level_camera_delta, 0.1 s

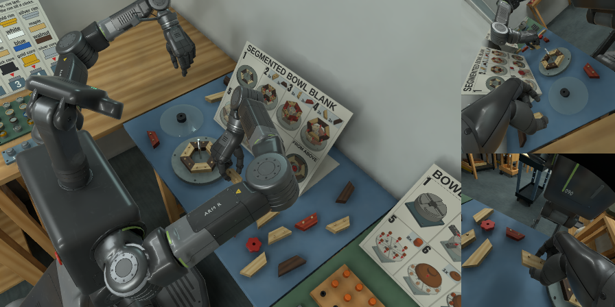R 0 852 583, 19 96 -21, -80 3 -60, 11, tips 15 27 124, 15 63 126, 7 44 63, -10 42 57, -22 41 51. L -176 768 957, -1 100 0, -59 0 81, 22, tips 15 -21 124, 15 -72 125, 6 -44 74, -10 -40 66, -21 -39 60. Base. Camera 931, -1 79 61, 100 1 0

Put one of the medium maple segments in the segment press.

R458490509500513500489t501515496i502485495m500501500r500501499l500501499 L501499500500500500499t500500500i500500500m500500500r500500499l500500500 B500500500
